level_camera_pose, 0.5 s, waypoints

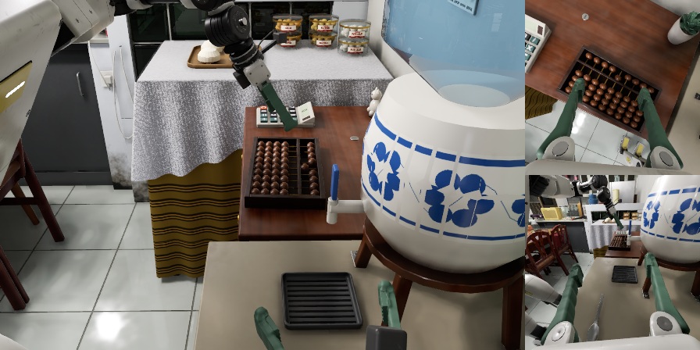R 68 389 386, -13 12 98, 98 -14 15, 124. L 43 443 1083, 48 87 15, 30 1 -95, 107. Camera 609, 0 49 87, 100 0 0
R517597347487512598598486515124 L511611521548587515530501405107

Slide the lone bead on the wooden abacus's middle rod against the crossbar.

L510610521547587514529500404124
